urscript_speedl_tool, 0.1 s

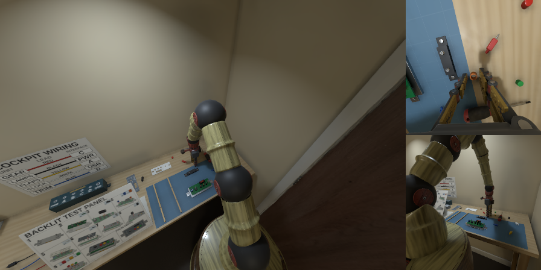R -59 900 595, 0 100 0, -34 0 94, 32. Base. Camera 1772, 0 71 71, 100 0 0

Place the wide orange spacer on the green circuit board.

speedl(in_tool([-0.001, -0.003, -0.002, 0.00, 0.00, 0.00]), a=5)
rq_move(214)
set_base([0.000, 0.000, 0.00])
